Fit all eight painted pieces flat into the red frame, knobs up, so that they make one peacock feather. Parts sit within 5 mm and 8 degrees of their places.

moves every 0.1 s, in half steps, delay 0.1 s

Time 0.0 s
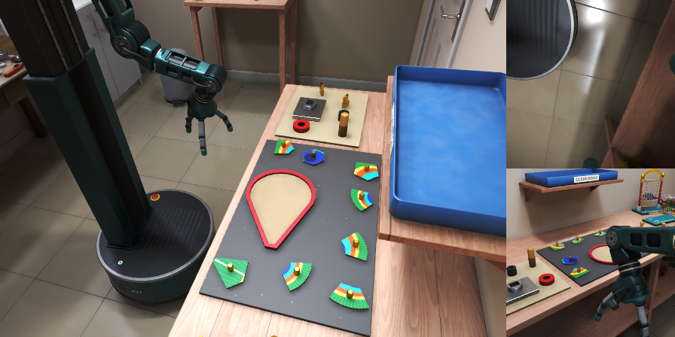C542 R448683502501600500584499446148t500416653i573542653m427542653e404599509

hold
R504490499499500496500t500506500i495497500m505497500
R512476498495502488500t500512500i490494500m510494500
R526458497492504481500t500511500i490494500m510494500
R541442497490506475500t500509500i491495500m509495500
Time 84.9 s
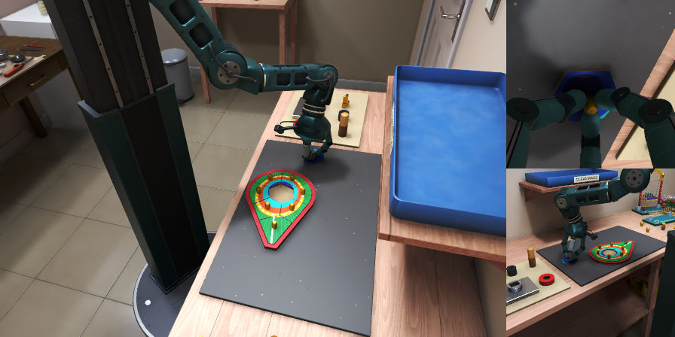C542 R533674462511597522550475583010t500486652i512507652m489507652e476592444

R500492500
R500482500t500511495i486492491
R498470501
R497460500500502500500
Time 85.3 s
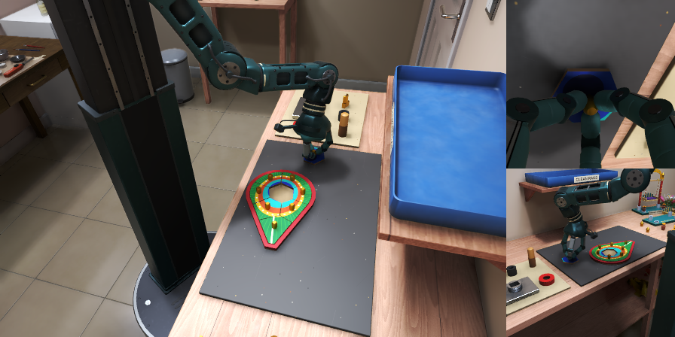C542 R533672462511597522550475583009t500487651i511506651m489506652e476593443

R495458494499512496500
R488462486501522492500
R479476478500536487500
R475488474502546483500
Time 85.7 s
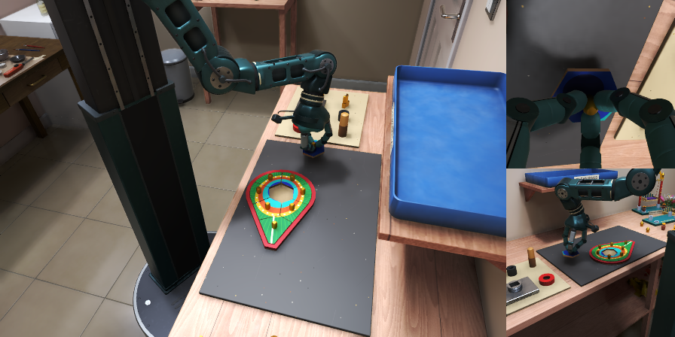C542 R532664461516596521556474579009t500487652i511506651m489506652e471595442

R472496469506554482500
R472496466509556482500
R472498463513558487500
R472500463514558491500
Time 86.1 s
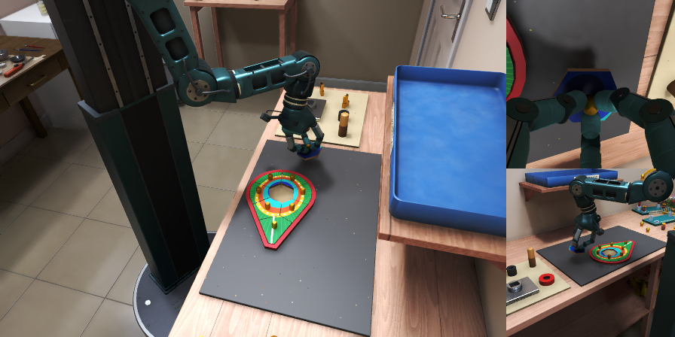C542 R527662454534593515576463554009t500487652i511506651m489506652e458599437

R471500462516558497500
R472500463518558500500
R474500462518558503500
R474500462518558506500
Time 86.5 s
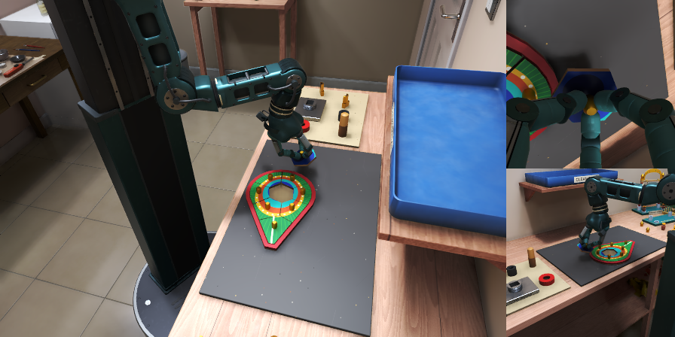C542 R521662446542590509589457514009t500487652i511506651m489506652e448601433

R472500463516558507500
R474500462515558508500
R474502462513558510500
R475502464512560511500
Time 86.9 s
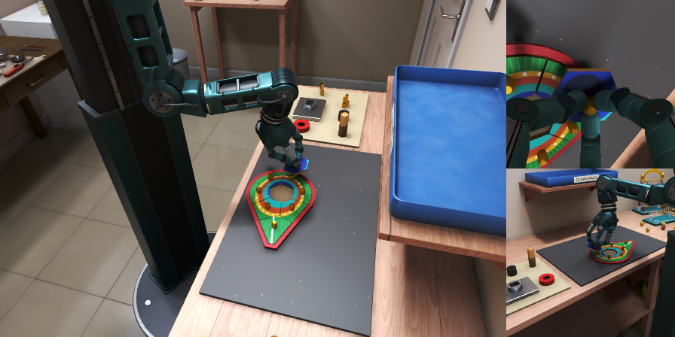C542 R516662438540591503588462471009t500487652i511506651m489506652e442601432

R475502466509560514500
R476500465506558516500
R480502467501554517500
R483504470500550518500
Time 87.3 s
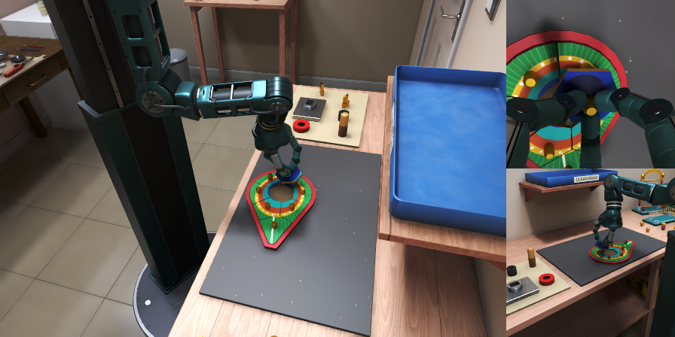C542 R510663431531595494571473435009t500487652i511506651m489506652e440601432

R486516477497542518500t500511494i487491492m514491491
R489526483497532515500
R494530489497520513500
R498528494499510508500
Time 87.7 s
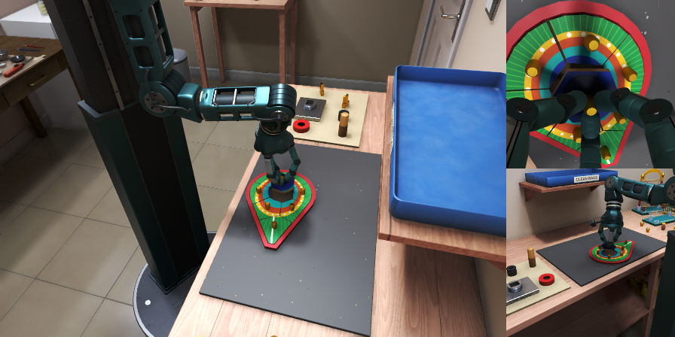C542 R507666426515598485551479416009t500487651i511506651m489506652e442601431

R500516497498504504500
R499506498
hold
Ri487491492m514491491
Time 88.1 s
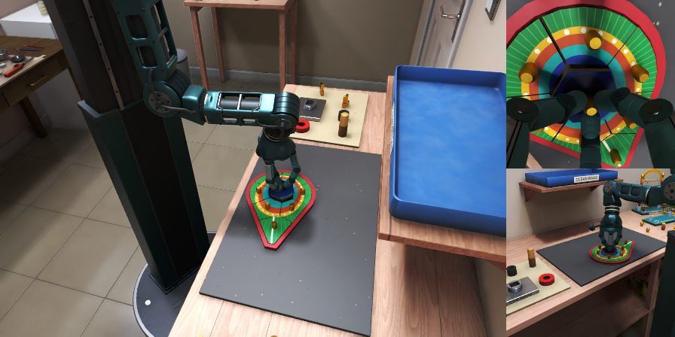C542 R507669425511598483547480414009t500487651i511506651m489506652e444601431

Ri487491492m514491491
R500504500501500502500i487491492m514491491
R502510499503502503500i487491492m514491491
R502512499i487491492m514491491
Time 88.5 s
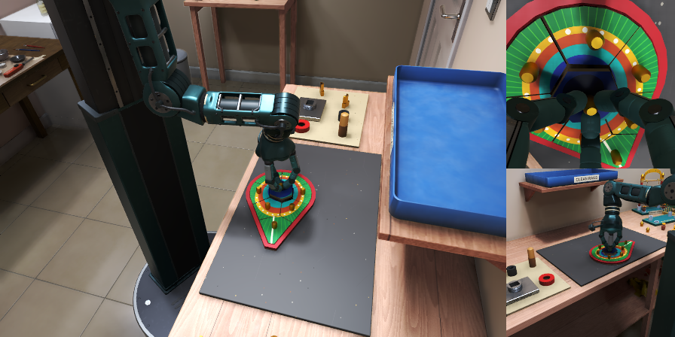C542 R506670425510598484547481414009t500487651i511506651m489506652e444601431

R500512500i487491492m514491491
R500508500i487491492m514491491
R500508500t500509496i490493494m510493494
Rt500503498i497498498m504498498
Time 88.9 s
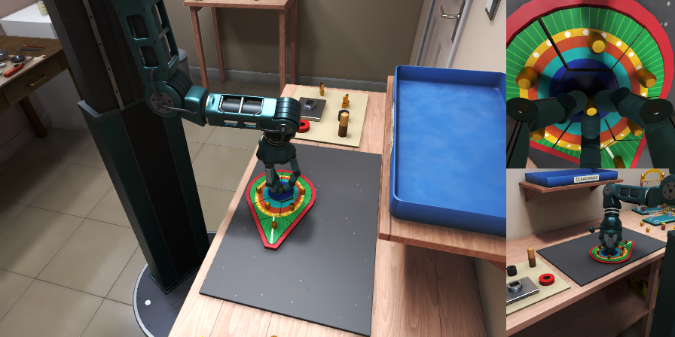C542 R506672425509598485547482413009t500487651i511506651m489506652e445601431

R500504500t500499500i501500500m499500500
R500500500t500499500
R500496500t500498500i501501500m499501500
Rt500498500i502501500m498501500
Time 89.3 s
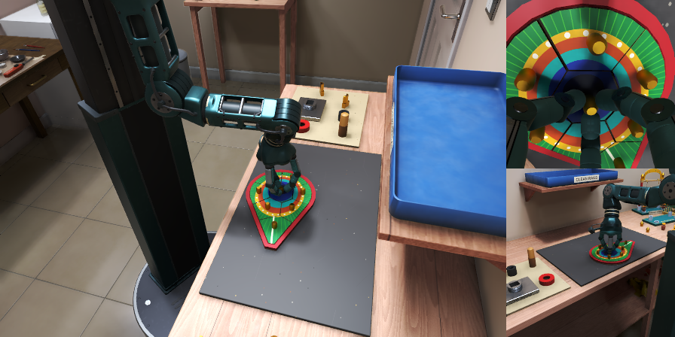C542 R506673425509598484547482414012t500485652i512507652m488507652e445601431

Rt500498500
Ri502501500m498501500
Rt500498500i502501500m498501500
R500498500i502501500m498501500
R500490500
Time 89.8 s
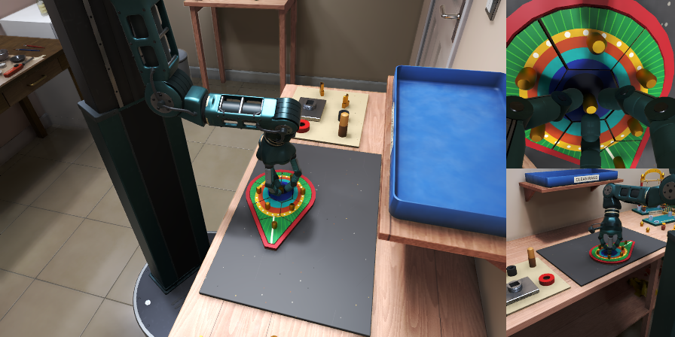C542 R506672425509598484547482413018t500482652i515509652m485509652e445601431

R500478500t500499501i501501501
R500470500502500499500
R501468502502498496500t500496500i503502500m497502500
R503480510504494489500t500491500i508504500m492505500
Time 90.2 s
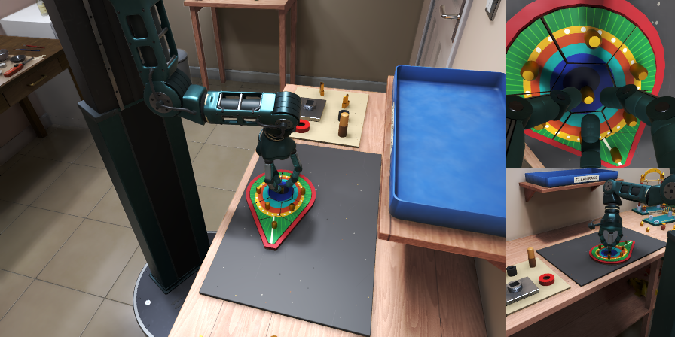C542 R507668425510598485547482413021t500481653i517510653m484509652e445601431

R505488522509490482500t500486500i512507500m487507500
R509470536512484477500t500484500i515509500m485509500
R513442547514478473500t500484500i515509500m485509500
R520428559511472475500
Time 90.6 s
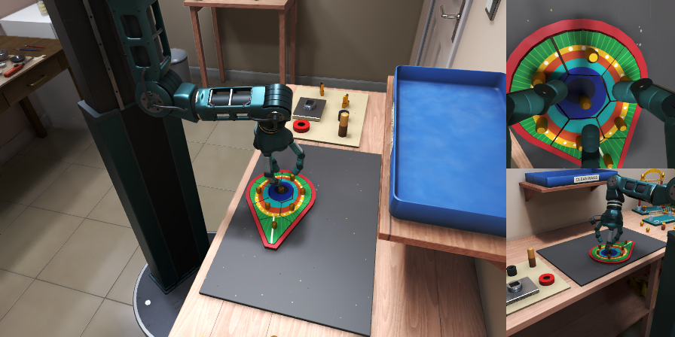C542 R509662430524597493552481417053t500464653i530517652m470517652e440601432

R522430567508470478500
R526446569508470478500i502501500
R521464563509474477500
R517482546508480478500
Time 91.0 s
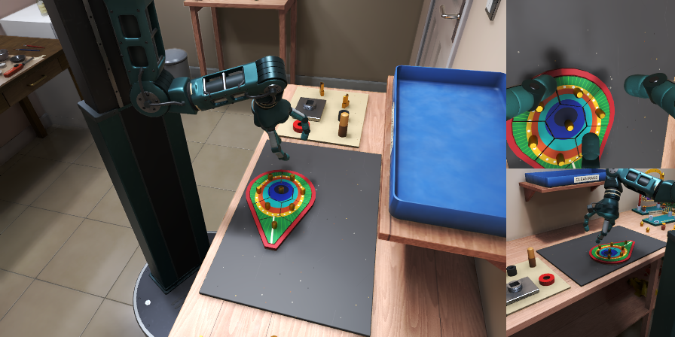C542 R513649444540591505564476427070t500457653i537522652m462522652e437601432

R510494528506488485500
R503498513504494492500
R501500504
hold
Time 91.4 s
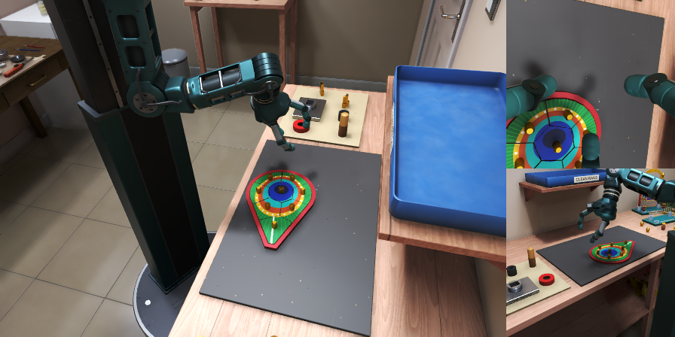C542 R515647450548587512568472432070t500457653i537522652m462522652e434601432

hold
hold
hold
hold
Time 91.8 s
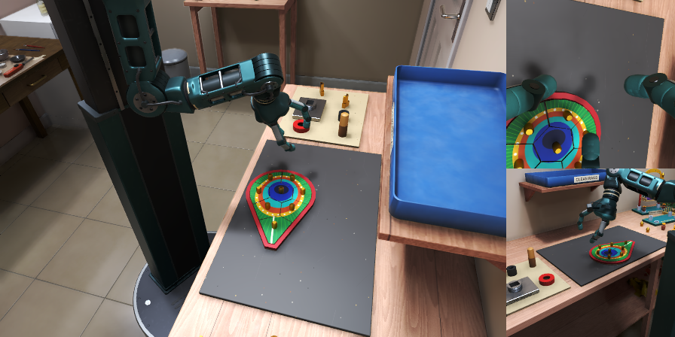C542 R516647450548587512567472432070t500457653i537522652m462522652e434601432

hold
hold
hold
hold
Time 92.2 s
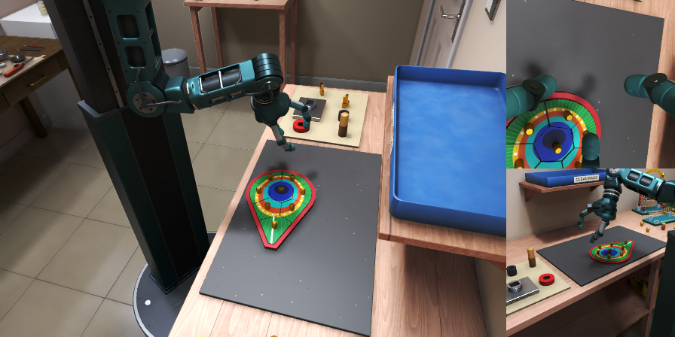C542 R516647450548587512567472432070t500457653i537522652m462522652e434601432

hold
hold
hold
hold
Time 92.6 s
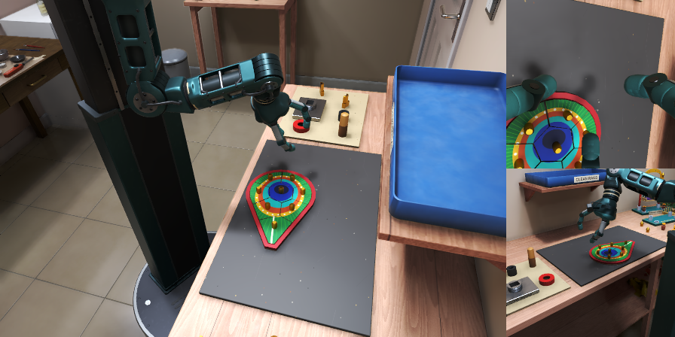C542 R516647450548587512567472432070t500457653i537522652m462522652e434601432

done
